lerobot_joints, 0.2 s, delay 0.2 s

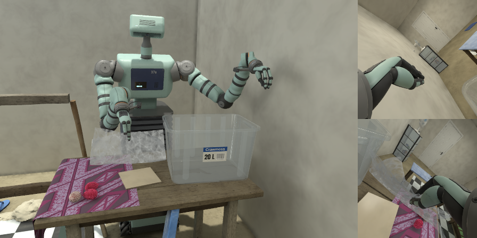R joints 38 2 -3 115 29 -108 52, 580 -140 792, 18 9 -98, 98 -7 17, 0, tips 12 32 105, 14 43 105, 5 38 53. L joints 50 43 24 101 64 -95 30, 645 429 1003, 50 1 -87, -86 -3 -50, 0, tips 12 -35 104, 18 -42 105, 3 -41 105. Torso joints 136. Camera 1529 -192 1109, -93 26 -24, 26 97 2
{"right_j1.pos": 38.1, "right_j2.pos": 1.6, "right_j3.pos": -2.8, "right_j4.pos": 114.9, "right_j5.pos": 28.8, "right_j6.pos": -107.8, "right_j7.pos": 52.2, "right_grip.pos": 0, "right_thumb_x.pos": 12.5, "right_thumb_y.pos": 31.8, "right_thumb_z.pos": 104.8, "right_index_x.pos": 14.1, "right_index_y.pos": 42.8, "right_index_z.pos": 105.3, "right_middle_x.pos": 5.3, "right_middle_y.pos": 38.0, "right_middle_z.pos": 53.0, "left_j1.pos": 50.4, "left_j2.pos": 43.4, "left_j3.pos": 24.5, "left_j4.pos": 101.0, "left_j5.pos": 64.3, "left_j6.pos": -95.2, "left_j7.pos": 30.2, "left_grip.pos": 0, "left_thumb_x.pos": 12.0, "left_thumb_y.pos": -34.9, "left_thumb_z.pos": 103.7, "left_index_x.pos": 18.0, "left_index_y.pos": -42.0, "left_index_z.pos": 105.3, "left_middle_x.pos": 3.3, "left_middle_y.pos": -40.6, "left_middle_z.pos": 104.7, "t1.pos": 136.4}

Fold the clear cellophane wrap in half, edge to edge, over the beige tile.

{"right_j1.pos": 43.1, "right_j2.pos": 3.5, "right_j3.pos": -1.6, "right_j4.pos": 110.4, "right_j5.pos": 38.7, "right_j6.pos": -119.3, "right_j7.pos": 59.2, "right_grip.pos": 0, "right_thumb_x.pos": 14.2, "right_thumb_y.pos": 44.9, "right_thumb_z.pos": 100.1, "right_index_x.pos": 16.1, "right_index_y.pos": 30.8, "right_index_z.pos": 100.4, "right_middle_x.pos": 5.4, "right_middle_y.pos": 38.0, "right_middle_z.pos": 52.9, "left_j1.pos": 50.4, "left_j2.pos": 43.4, "left_j3.pos": 24.5, "left_j4.pos": 101.0, "left_j5.pos": 64.4, "left_j6.pos": -95.3, "left_j7.pos": 30.3, "left_grip.pos": 0, "left_thumb_x.pos": 12.8, "left_thumb_y.pos": -37.1, "left_thumb_z.pos": 103.0, "left_index_x.pos": 18.2, "left_index_y.pos": -39.1, "left_index_z.pos": 104.5, "left_middle_x.pos": 4.2, "left_middle_y.pos": -40.4, "left_middle_z.pos": 104.3, "t1.pos": 136.2}
